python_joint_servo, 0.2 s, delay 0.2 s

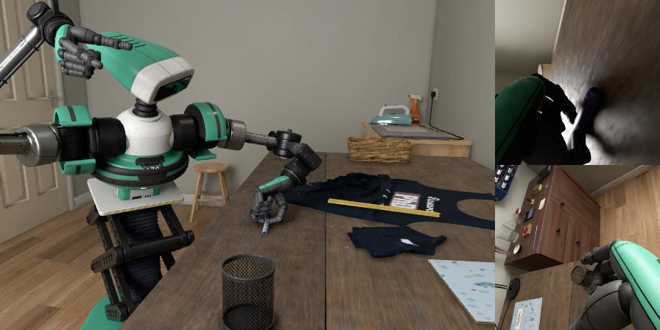R joints 114 59 -30 123 -104 96 -42, 512 -181 1169, 60 76 -27, 67 -65 -36, 72, tips 15 -12 123, 16 105 124, 6 43 75, -10 40 67, -22 39 59. L joints 68 74 -48 113 124 -70 -119, 499 189 751, 45 -40 -80, 69 73 2, 0, tips 18 -35 106, 18 -57 107, 7 -44 68, -10 -40 60, -20 -39 54. Torso joints 74. Camera 1253 -369 1114, -82 54 -21, 55 83 0
right.servo_j([1.984, 1.036, -0.523, 2.142, -1.812, 1.683, -0.727])
right.gripper.move(0.072)
right.move_thumb(0.015, -0.012, 0.123)
right.move_index(0.016, 0.105, 0.124)
right.move_middle(0.006, 0.043, 0.075)
right.move_ring(-0.010, 0.040, 0.067)
right.move_little(-0.022, 0.039, 0.059)
left.servo_j([1.180, 1.285, -0.832, 1.965, 2.157, -1.219, -2.081])
left.gripper.move(0.000)
left.move_thumb(0.018, -0.035, 0.106)
left.move_index(0.018, -0.057, 0.107)
left.move_middle(0.007, -0.044, 0.068)
left.move_ring(-0.010, -0.040, 0.060)
left.move_little(-0.020, -0.039, 0.054)
torso.move(0.074)

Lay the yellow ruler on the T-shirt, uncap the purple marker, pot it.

right.gripper.move(0.071)
right.move_index(0.016, 0.106, 0.124)
right.move_ring(-0.010, 0.039, 0.066)
right.move_little(-0.021, 0.039, 0.059)
left.servo_j([1.249, 1.280, -0.775, 1.976, 2.187, -1.293, -1.994])
left.move_thumb(0.018, -0.043, 0.102)
left.move_index(0.020, -0.050, 0.103)
left.move_middle(0.007, -0.044, 0.063)
left.move_ring(-0.010, -0.041, 0.057)
left.move_little(-0.021, -0.040, 0.051)
